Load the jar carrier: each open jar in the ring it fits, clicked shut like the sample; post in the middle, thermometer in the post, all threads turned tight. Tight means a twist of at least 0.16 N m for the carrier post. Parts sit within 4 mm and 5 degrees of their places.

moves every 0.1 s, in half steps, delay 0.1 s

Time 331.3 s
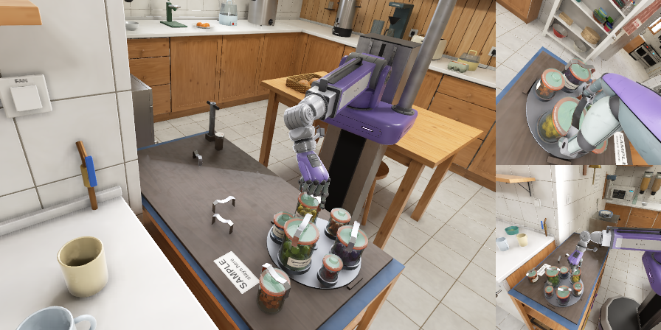C533 R565637427500600500549500413047t515502622i515594621m507533570r492528565l484531557e563584470

R501496503
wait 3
R499498502t500516500i500486502
R499496502t499500500i499500500r500500501
Rt500499500i500501500r500500499
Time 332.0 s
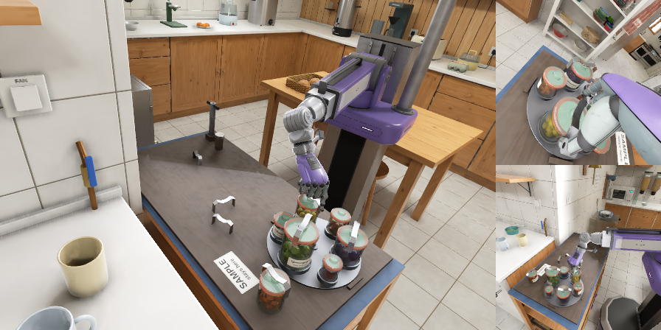C533 R565638427500600500549500413047t515501623i515595621m507533570r492528565l484531557e563585470

R499492502r500500499
R498478504t501500500i501500500r500500499
R496460505i500501500
R480448520t500496500i500504499m500500501r500500501l500500501
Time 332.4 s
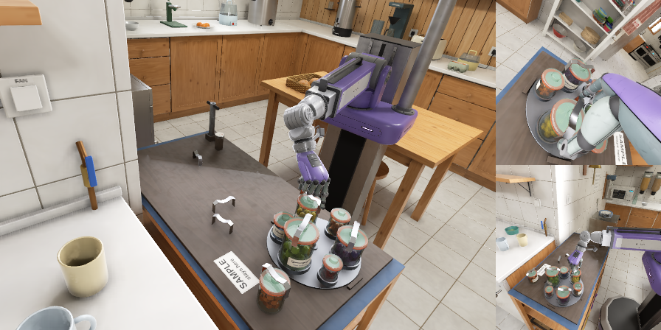C533 R565635427500600500549500413050t515499622i516596621m507533570r492528566l484531557e563583470

R459446537t500493500i500505499m500501508r500500503l499500502
R436468554t499495500i500503499m500502509r499502506l499500508
R420492565m499502509r499502507l500499508
R415508571m499503508r500501505l500499507
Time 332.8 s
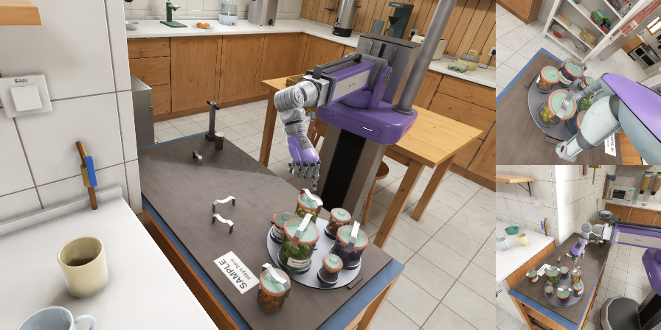C533 R555627436500600500549500413058t515494622i516600620m507534577r492529570l483531561e557576475

R414512573500498500500m499502507r500501503l500501506
R414512573m500501506r500501503
R413512572502498501500r500501503l500502504
R413510572m500500502r500501503
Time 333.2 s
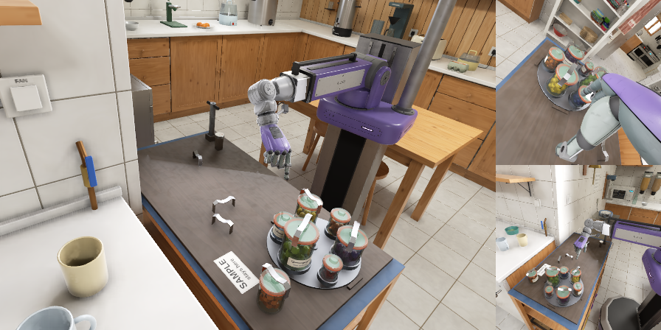C533 R537629451500600499550499413059t515494622i516600619m506536585r492531576l482531568e542578487

R414510573l500501502
R414512573502498501500l500501502
R413512572
R413512571
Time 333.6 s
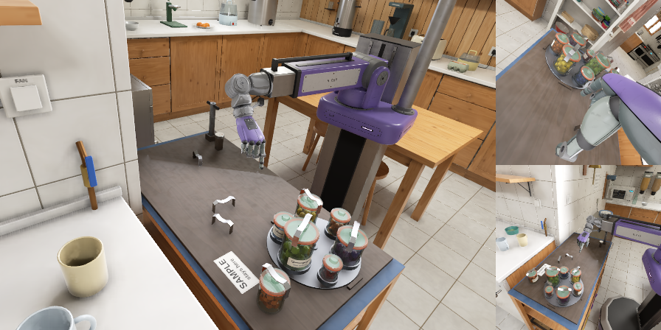C533 R519631465500600499551499414059t515494622i516600619m506536587r492532578l482532570e526580498

R415510571
R414512573502498501500
R415512571
R413512572
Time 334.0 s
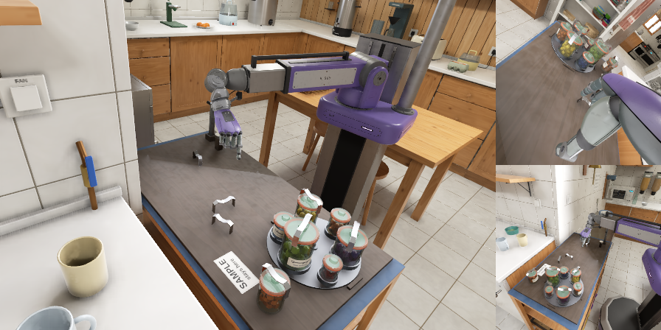C533 R501634480500600500551499414059t515494622i516600619m506536587r492532579l482533570e509582509

R415510571
R415510571502498501500
R416514570
R427530559
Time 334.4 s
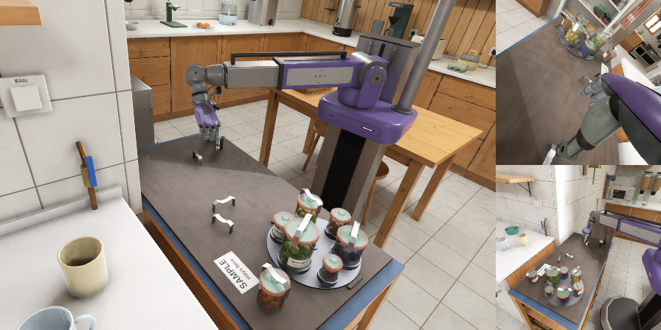C533 R483636495500600500552500415059t515494622i516600619m506536587r492532579l482533570e492584521

R443546549
R467550529
R488542512
R499524502
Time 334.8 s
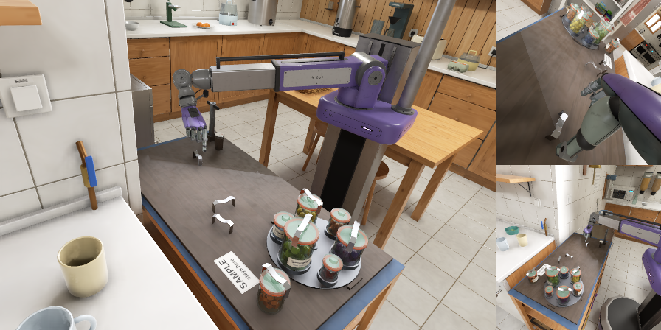C533 R472645504501600500552500415059t515494622i516600619m506536587r492532579l482533570e479591529

R503508499
hold
hold
hold
hold
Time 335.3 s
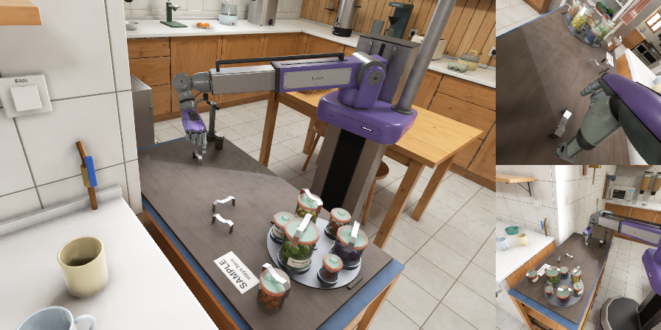C533 R472648504500600500552500415059t515494622i516600619m506536587r492532579l482533570e479594529

hold
R503498499
hold
R503498499
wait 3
R501512503t500502500
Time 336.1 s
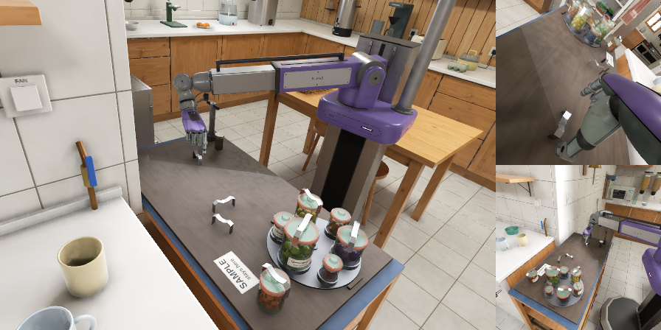C533 R473648504500600500552500415059t515494622i516600619m506536587r492532579l482533570e480594529

R499528506t500506500i500497501
R500540504t500509500i500494502
R499544502t500510500i500492502
R500538500t500503500i499492502
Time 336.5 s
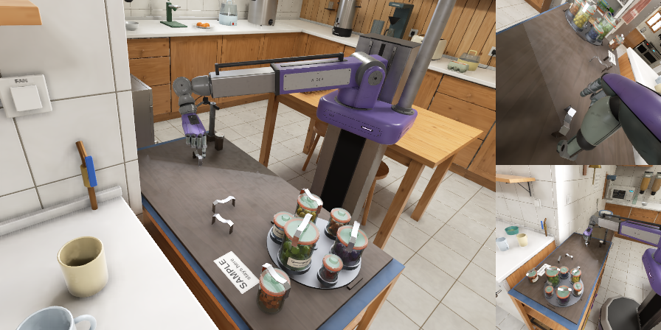C533 R473653504500600500552500415053t515499622i516598620m506536587r492532579l482533570e479598530

R502526501t500503500i500496501
R502514501t500502500i500498501
Rt500503500i500498501r500500499
Rt500513499i500487501m500499497r500499496l501499498
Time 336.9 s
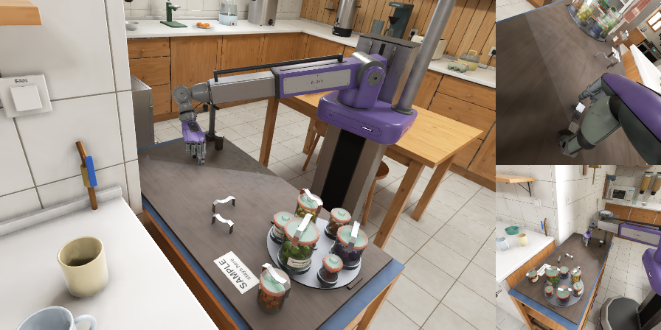C533 R473659504500600500552500415044t515504622i515591622m506536587r492532579l482533570e479604530

Rt500500499i500499500m500501500r500500499l500500501
R502498501t500505500i500494501m500501500l501500500
Rt500494500i500497500m500501502l500501502
Rt501508500i501483500m500499499r500499498l500500499
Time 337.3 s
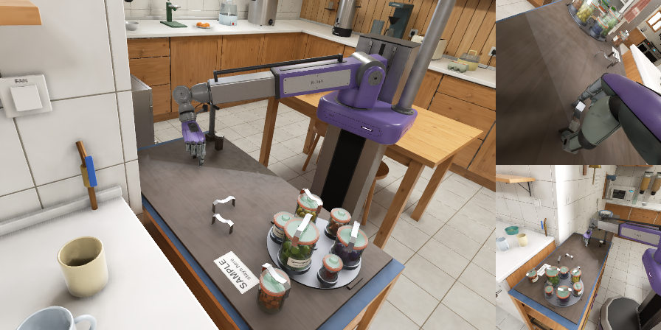C533 R472659504500600500552500415037t515509622i515586623m506536586r492532578l482532570e479604530

Rt500497500i500498500m500500501r499500500l500500501
Rt500500499i500498500
Rt500513499i500488499m500500498r500499498l501500499
Rt501525496i502474496m500498496r500499496l501499496
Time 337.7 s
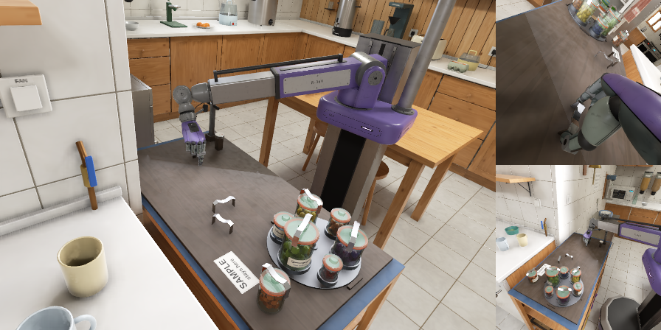C533 R473659504500600500552500415035t515508622i516580623m506536587r491532578l482532570e479604530

Rt502530495i503469494l502499496
Rm500498496r500499496l502499496
Rt503532492i504466492m500498496r500499496l502500496
Rm500499496r500499496l501499496
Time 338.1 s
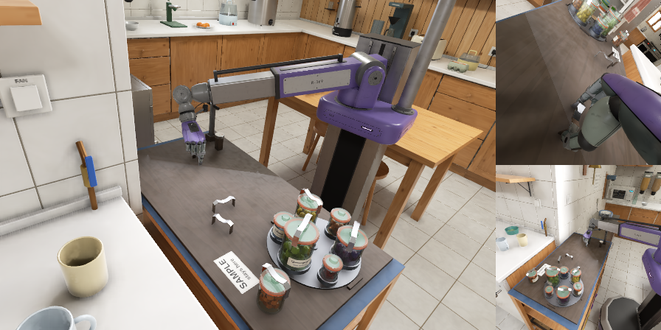C533 R472659504500600500552500415030t515511622i515577623m506534583r491530575l483531566e479604530

R502498501498500499500m500499496r500499496l501499496
Rm500499496r500499496l501499496
R500490500t502531492m500499496r500499496
R500474500m501499496r500499496
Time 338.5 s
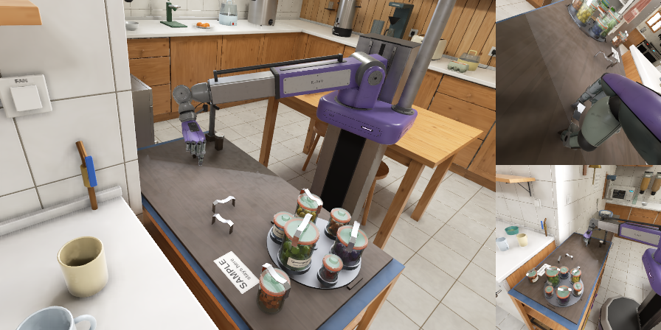C533 R473659504500600500552500415029t515511623i515578623m506533577r492529570l484530561e479604530

R513458486m501499496r500500496l500501499
R535452461
R553452436500502500500m500500497r500500496l500501499
R564456421
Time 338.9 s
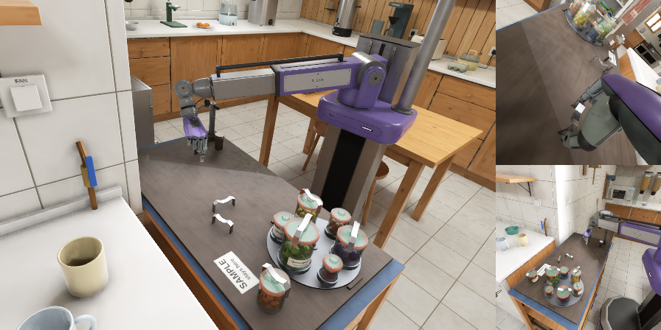C533 R475652501500600500552500415028t515511623i515578623m507532573r492529567l483530558e482598527

R568462417500504500500
R571464416
R571466416498504499500
R572466414
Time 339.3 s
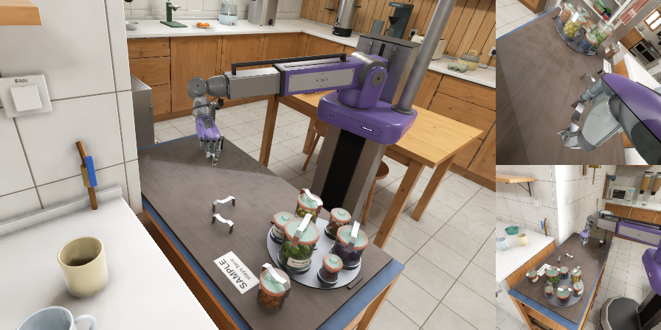C533 R489644484500600501550501414028t515511623i515578623m507532571r492528565l483531557e496590513

R572466414498504499500
R570466413
R570466413498502499500
R569466415498504499500
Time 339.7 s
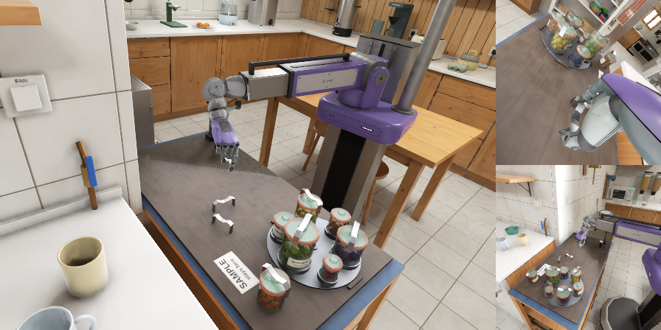C533 R504637465500600500548500412028t515511623i515578623m507532571r492528565l483531557e510584498

R571466416
R571468416498504499500
R571466416
R568466417498504499500
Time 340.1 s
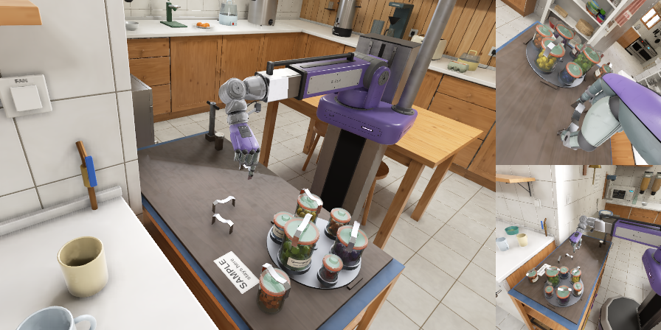C533 R519630447500600500546500411028t515511623i515578623m507532571r492528565l483531557e523579484

R569466415
R569466415497504501500
R570466413
R571466416498504499500
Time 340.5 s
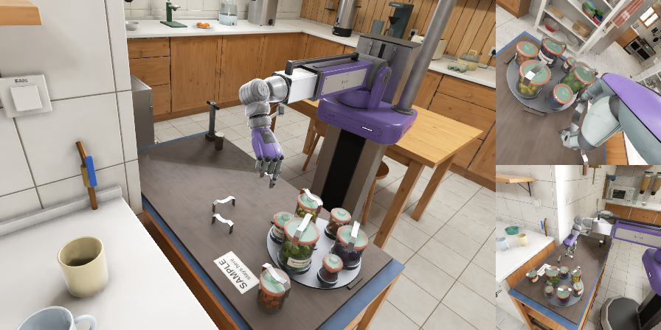C533 R533623429500600500544500410028t515511623i515578623m507532571r492528565l483531557e536573470

R568466417t501531491m500501499r500501497
R568466417498502499500
R569468415498504499500
R569472415
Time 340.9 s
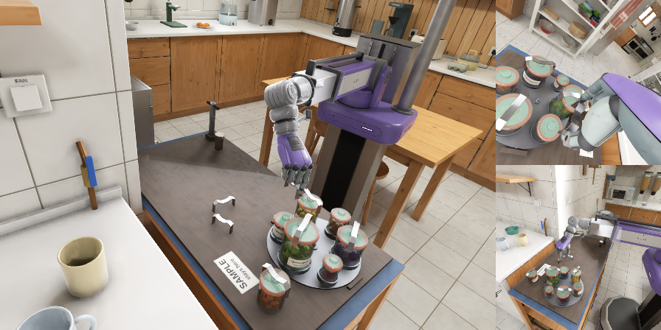C533 R548616411500600500542500409029t515511623i515578623m507533570r492529564l483531556e548567454

R569482415498504499500
R569496415
R567520419498504499500
R559550428
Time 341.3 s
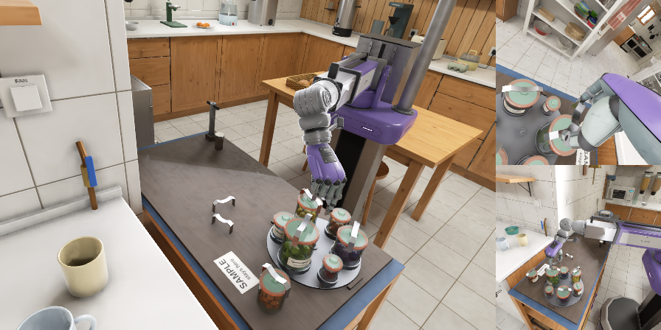C533 R563613392500600501540500408029t515512623i515578623m507533570r492529564l483531556e560564438

R544576447
R528592467
R515586482497502501500
R504566495
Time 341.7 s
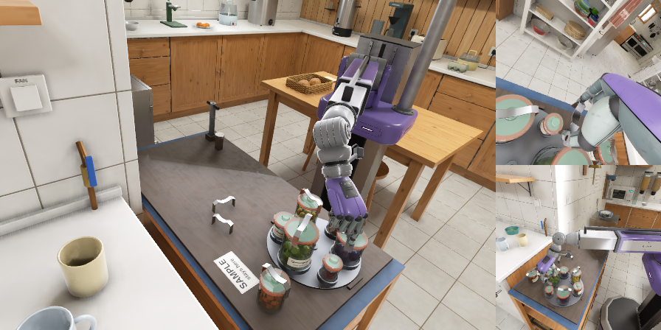C533 R573627380500600501539500408029t515512623i515578623m507533570r492529564l483531556e568576427

R499540502
R498516504
hold
hold
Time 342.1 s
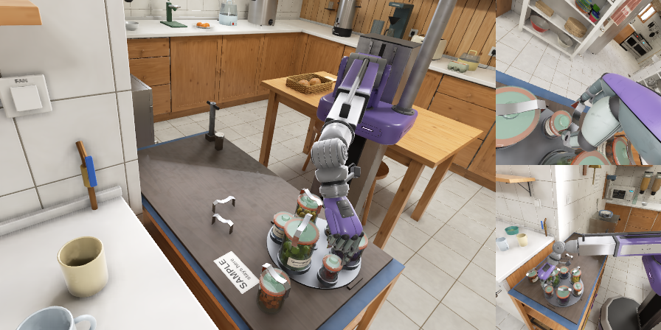C533 R573637379500600500538500407029t515512623i515578623m507533570r492529564l483531556e569585427

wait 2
R498498504
R498498505
hold
R498496504
hold
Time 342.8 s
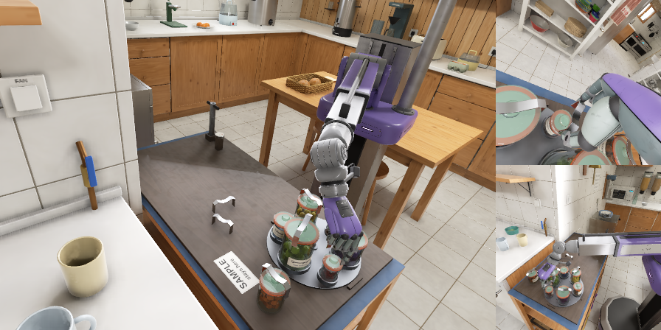C533 R573637379500600500538500407029t515512623i515578623m507533570r492529564l483531556e569585427

hold
R499514502
R502530501
R502538501
R501540503
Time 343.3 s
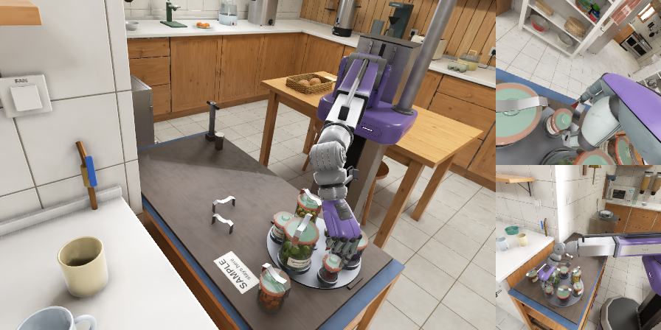C533 R573640379500600500538500407029t515512623i515578623m507533570r492529564l483531556e569587427

R499536502
R499528502
R499520502
R499520502t500530492
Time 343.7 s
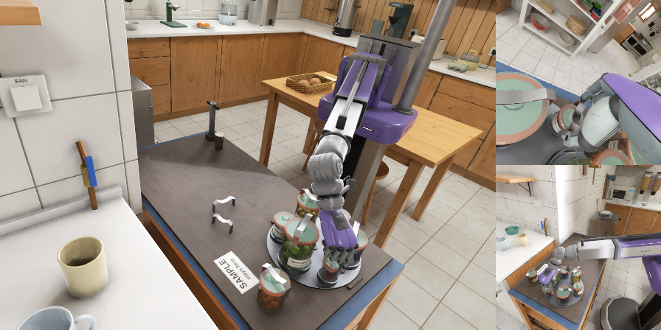C533 R573647379500600500538500407028t515512623i515578623m507533570r492529564l483531556e569593426

R499510502t503530492
R499502502
R499490502
R499480502
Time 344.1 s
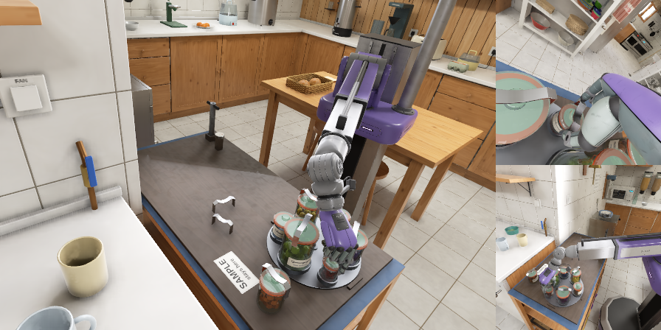C533 R573647379500600500538500407028t514512623i515579623m507533570r492529564l483531556e569593426

R499480502
hold
hold
hold
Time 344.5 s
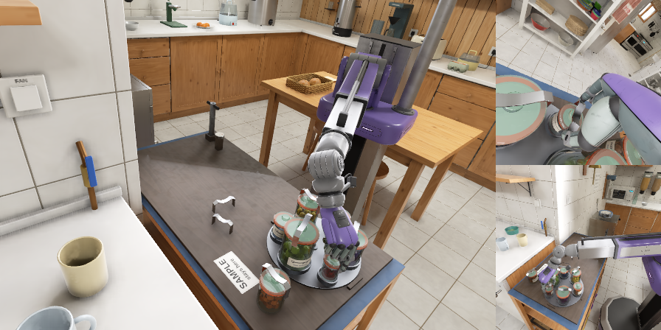C533 R573644379500600500538500407028t515512623i515579623m507533570r492529564l483531556e569591427

R499504502
R498512499
hold
R499500502
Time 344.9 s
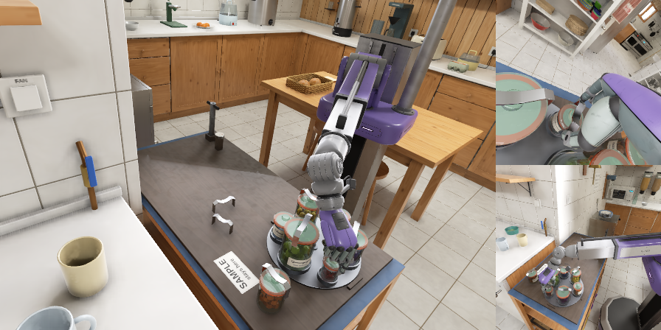C533 R573647379500600500538500407028t515512623i515579623m507533570r492529564l483531556e569592426

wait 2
Rt501516497i502482498r500500499
R499494502t500501500i500501500r500500501l499500500
Rt500499500r499500500l500500499
Rr500500499l501500500
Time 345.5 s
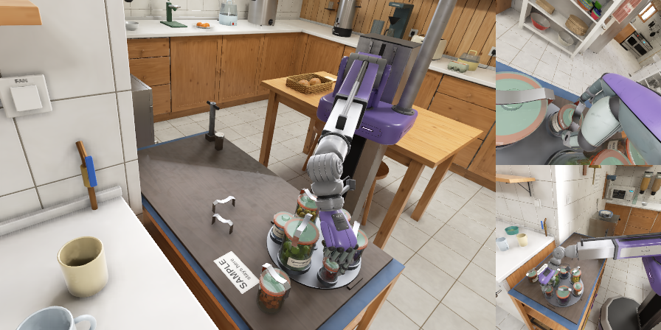C533 R573646378500600500538500407029t515512623i515580623m507533570r492529564l483531556e569593426

Rt500499500i500499500r500500499l501500500
R500494504i500501500
R500476504t500496500i500504500m500500501r500500501l500500501
R498452504t500494499i500509499m500501508r499501507l500499505
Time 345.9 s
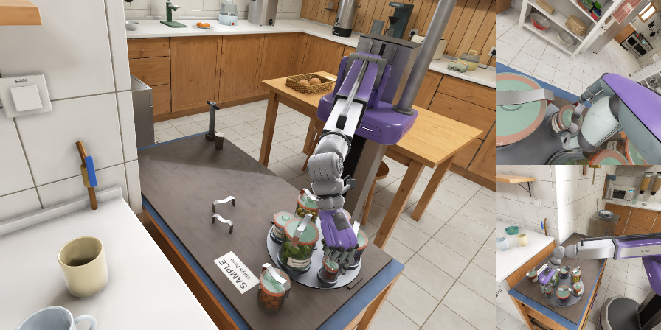C533 R573645379500600500538500407033t515509623i515582623m507533570r492529564l483531556e569592426

R498424504t500493499i500510499m499502509r499501506l499501507
R493402506500502500500t500492499i500510498m499502509l499501510
R484390515500508500500t500494500i500507499m499502508r500500505l500501508
R472394527500516500500m500502507r500500505l500501505
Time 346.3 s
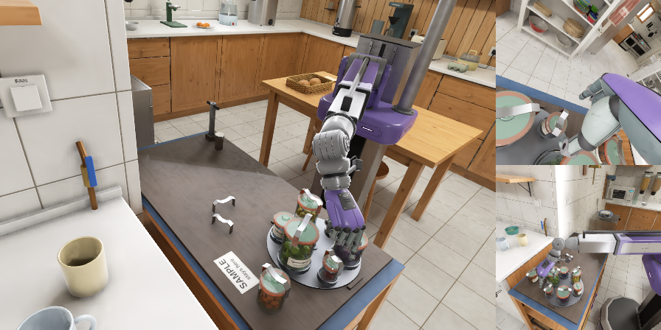C533 R572629379500600500537500407048t515501622i515593621m506535580r491530571l482531564e569580427

R455416541500526500500m500501506r500500505
R439446553501534498500r500501503l500501502
R432482559501538498500l500501504
R428510562500540500500r500501501
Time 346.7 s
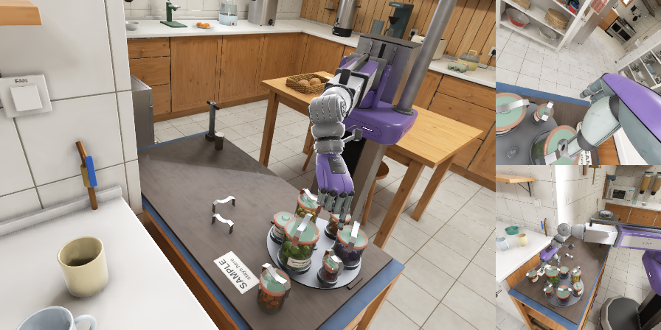C533 R562614388501600500517500402052t515498622i515596621m506536586r492530577l482532568e566566435

R427528564501540503500l500500502
R427534564501540503500m500501500
R428534562500540500500
R428534562500540500500
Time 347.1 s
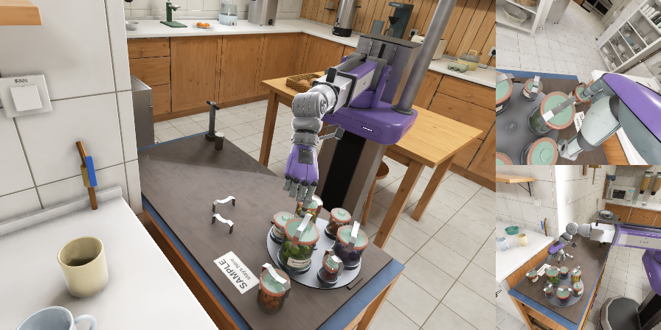C533 R547619400500600500489500401052t515498622i515596621m506536587r492531578l482532570e561569449

R428536562502540501500
R430536563501540503500
R427536564501542503500
R430536563501540503500
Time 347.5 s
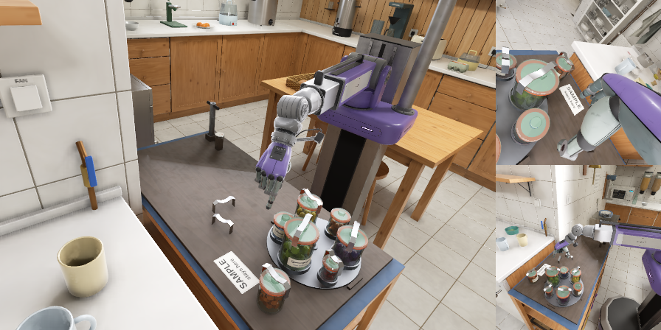C533 R533627413501600500461500408053t515498622i515596621m506537587r492531578l482532570e555575459

R428536562502540501500
R428536562502540501500
R428536562501542503500
R431540561501540503500
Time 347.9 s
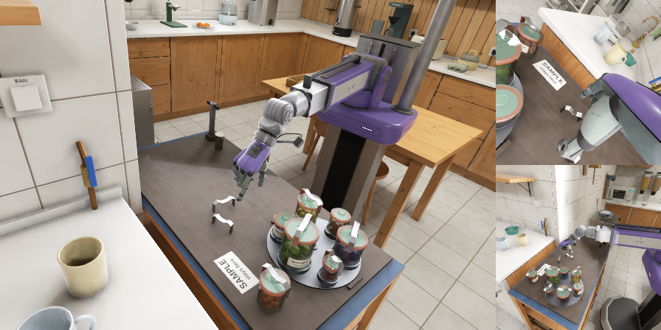C533 R518634425501600500436500423053t515498622i515596621m506537587r492531578l482532570e550581467

R432544559501538503500
R438546555502536501500
R453544540500528500500
R471538526500516500500
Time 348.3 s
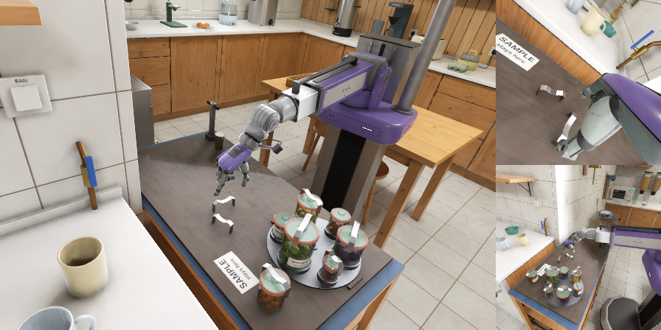C533 R504643437501600500418500443053t515498622i515596621m506537587r492531578l482532570e543588473

R488522512501506503500
hold
hold
hold
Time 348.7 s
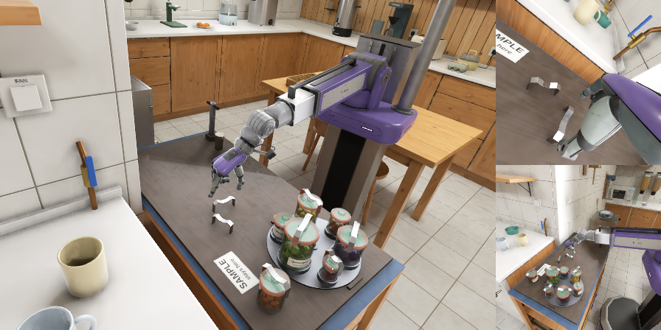C533 R502647439500600500415500447053t515498622i515596621m506537587r492531578l482532570e541593474

hold
hold
R500500500
hold
R502500501
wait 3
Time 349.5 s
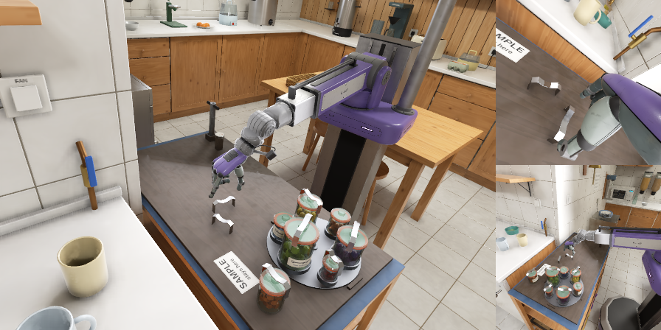C533 R502648439500600500415500447053t515498622i515596621m506537587r492531578l482532570e542593474

R498512504500502500500t500499500i500501500
R497528507
R498540505
R500544504
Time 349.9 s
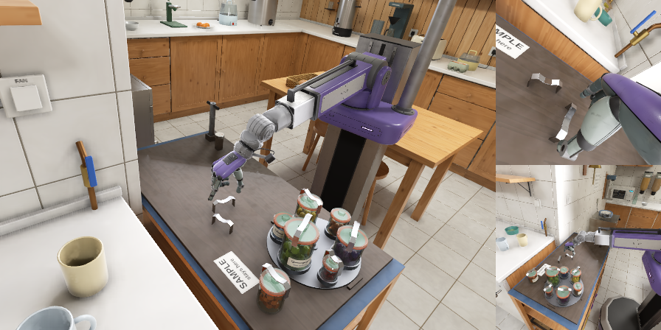C533 R501652440500600500415500447054t515498622i515596621m506537587r492531578l482532570e541596474

R501538503
R501528503
R500512500
hold
